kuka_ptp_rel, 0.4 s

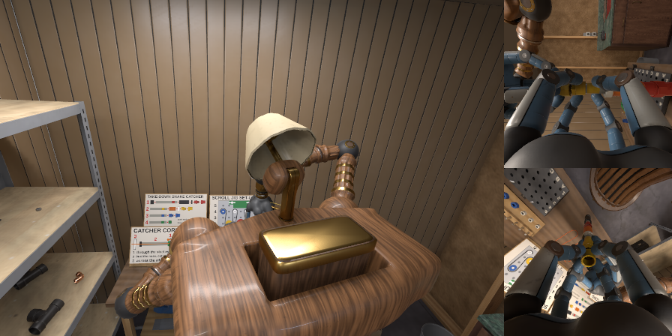R joints 46 120 -79 139 118 -74 9, 404 -82 418, 0 0 -100, 12 99 0, 22, tips 0 -20 178, 21 0 178, 0 22 178, -21 0 179. L joints 56 47 -92 118 132 -65 -25, 408 -74 351, -51 -86 0, -61 36 -70, 33, tips 0 23 178, 28 1 177, -1 -30 177, -24 -1 178. Torso joints 433. Base. Camera -453 298 1127, 86 -33 -39, -33 -94 5

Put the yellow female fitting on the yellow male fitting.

R: PTP_REL {A1 -1.54, A2 -6.54, A3 2.30, A4 0.01, A5 -2.77, A6 -6.19, A7 -12.38}
R: GRIP(28.1)
R: SET_thumb({thumb_x 0.0, thumb_y -9.7, thumb_z 4.2})
R: SET_index({index_x 12.5, index_y -0.1, index_z 5.3})
R: SET_middle({middle_x 0.0, middle_y 12.5, middle_z 5.2})
R: SET_ring({ring_x -14.6, ring_y -0.1, ring_z 5.7})
L: GRIP(17.8)
L: SET_thumb({thumb_x -1.0, thumb_y 0.2, thumb_z 0.8})
L: SET_index({index_x 1.2, index_y -1.2, index_z 0.4})
L: SET_middle({middle_x 0.2, middle_y -2.0, middle_z 1.0})
L: SET_ring({ring_x -1.1, ring_y 0.9, ring_z 1.0})
